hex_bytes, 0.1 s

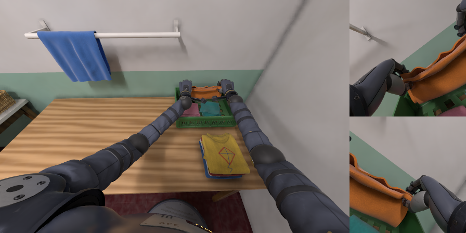R 302 461 678, 0 69 73, 1 -73 69, 9, tips 16 36 123, 21 59 125, 4 61 124, -13 56 122, -27 58 109. L 89 462 672, 7 68 73, -7 73 -68, 8, tips 16 -38 123, 21 -60 125, 4 -62 124, -12 -57 122, -28 -60 109. Base. Head 14 48. Camera 616, 0 74 67, 100 0 0

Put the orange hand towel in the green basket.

7FF7BA8438187F77F7FFF8008008008008008008008008008008008008008008007FF8478477ED7FB7FEFFF800800800800800800800800800800800800800800800800800800800800
